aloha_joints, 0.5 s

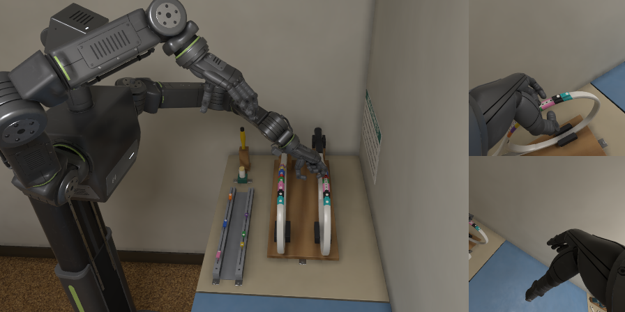R joints 161 31 -125 90 -60 76 -133, 484 -144 722, 0 0 -100, 100 0 0, 81, tips 13 -10 103, 18 89 104, 3 90 105, -11 90 102, -24 88 86. L joints 67 46 -74 96 41 -60 67, 629 186 313, 12 -17 -98, -99 -13 -10, 16, tips 14 -19 91, 14 -60 91, 5 -37 63, -8 -34 55, -18 -33 50. Torso joints 892. Base. Camera 683 -836 1097, -23 80 -56, 97 22 -8
[1.173, 0.800, -1.290, 1.667, 0.721, -1.042, 1.166, 0.20, 0.014, -0.019, 0.091, 0.014, -0.060, 0.091, 0.005, -0.037, 0.063, -0.008, -0.034, 0.055, -0.018, -0.033, 0.050, 2.811, 0.535, -2.188, 1.576, -1.052, 1.320, -2.328, 1.00, 0.013, -0.010, 0.103, 0.018, 0.089, 0.104, 0.003, 0.090, 0.105, -0.011, 0.090, 0.102, -0.024, 0.088, 0.086, 0.892, 0.000, 0.000, 0.000]

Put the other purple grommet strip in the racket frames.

[1.020, 1.197, -1.306, 2.226, 0.600, -1.078, 1.384, 0.20, 0.014, -0.019, 0.091, 0.014, -0.060, 0.091, 0.005, -0.037, 0.063, -0.009, -0.034, 0.055, -0.018, -0.033, 0.050, 2.809, 0.534, -2.189, 1.574, -1.053, 1.318, -2.329, 1.00, 0.013, -0.010, 0.103, 0.018, 0.089, 0.104, 0.003, 0.090, 0.105, -0.011, 0.090, 0.102, -0.024, 0.088, 0.086, 0.892, 0.000, 0.000, 0.000]
